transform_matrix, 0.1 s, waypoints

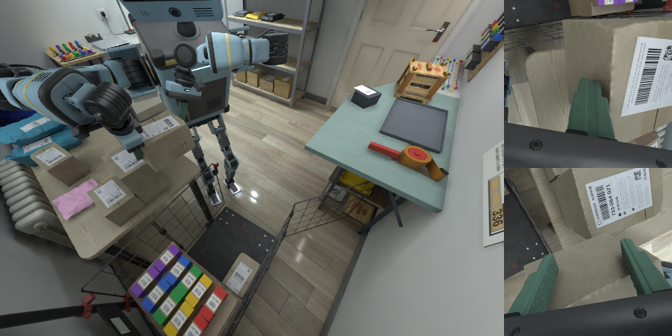R 372 -357 1085, -38 -16 -91, -89 -22 41, 66. L 319 -166 1096, 19 -43 -88, 1 -90 44, 0. Base. Camera 945 -249 1490, -54 34 -77, 54 84 -2
right matrix: 0.269 -0.886 -0.378 0.372 -0.961 -0.224 -0.160 -0.357 0.057 0.406 -0.912 1.085; gripper: 0.066
left matrix: 0.982 0.006 0.190 0.319 0.090 -0.898 -0.432 -0.166 0.168 0.441 -0.882 1.096; gripper: 0.000
base: 0.000 0.000 0.000

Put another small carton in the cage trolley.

right matrix: 0.273 -0.885 -0.378 0.370 -0.960 -0.227 -0.163 -0.355 0.059 0.408 -0.911 1.086
left matrix: 0.981 0.002 0.195 0.321 0.090 -0.891 -0.446 -0.169 0.173 0.455 -0.874 1.098
base: 0.001 0.001 0.002
